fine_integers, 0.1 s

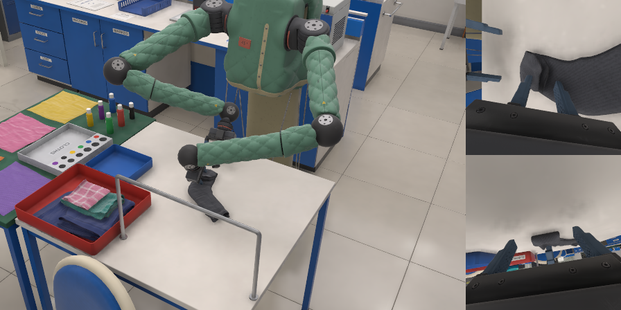R 524 35 38, 72 12 -69, -17 99 0, 105. L 668 56 37, -56 -9 -82, 81 14 -57, 41. Base. Camera 2056 918 1242, -74 -39 -56, -49 87 4
52431,3518,3791,-1990,23222,857,10467,66841,5561,3735,-17277,-20429,6417,4100,0,0,0

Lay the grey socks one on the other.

52438,3501,3793,-1990,23221,858,10467,66227,5505,3686,-17277,-20370,6433,3800,-19,-3,1
